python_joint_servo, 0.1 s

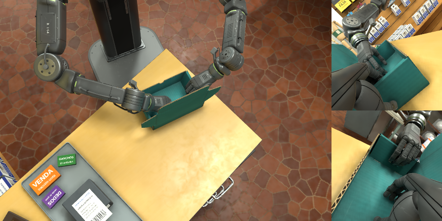R joints 62 31 -75 84 88 -56 -32, 525 -36 14, -6 2 -100, 24 97 0, 39, tips 13 17 104, 17 68 105, 3 69 104, -11 70 102, -23 72 91. L joints 47 39 -54 85 102 -63 -63, 517 106 29, 2 -25 -97, -5 97 -25, 18, tips 13 -26 103, 17 -56 105, 3 -57 105, -10 -58 102, -23 -56 92. Torso joints 643. Base. Camera 940 -221 1184, -31 16 -94, 42 91 1
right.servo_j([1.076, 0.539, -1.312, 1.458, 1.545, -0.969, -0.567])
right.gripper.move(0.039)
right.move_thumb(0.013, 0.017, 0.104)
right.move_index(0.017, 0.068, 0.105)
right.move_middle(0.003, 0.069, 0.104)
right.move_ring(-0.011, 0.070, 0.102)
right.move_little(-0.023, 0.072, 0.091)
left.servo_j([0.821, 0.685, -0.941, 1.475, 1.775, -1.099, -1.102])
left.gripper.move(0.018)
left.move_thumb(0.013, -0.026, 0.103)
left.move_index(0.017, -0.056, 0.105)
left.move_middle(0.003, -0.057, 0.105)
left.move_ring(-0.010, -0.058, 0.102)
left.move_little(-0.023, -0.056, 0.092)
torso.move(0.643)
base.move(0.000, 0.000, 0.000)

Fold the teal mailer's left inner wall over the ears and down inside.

right.servo_j([1.065, 0.535, -1.319, 1.441, 1.545, -0.967, -0.579])
right.gripper.move(0.046)
right.move_thumb(0.013, 0.010, 0.105)
right.move_index(0.017, 0.069, 0.106)
right.move_middle(0.003, 0.069, 0.105)
right.move_little(-0.023, 0.071, 0.092)
left.servo_j([0.767, 0.689, -0.883, 1.436, 1.896, -1.092, -1.224])
left.gripper.move(0.003)
left.move_thumb(0.015, -0.047, 0.095)
left.move_index(0.018, -0.041, 0.100)
left.move_middle(0.003, -0.051, 0.103)
left.move_ring(-0.010, -0.056, 0.101)
left.move_little(-0.022, -0.053, 0.091)
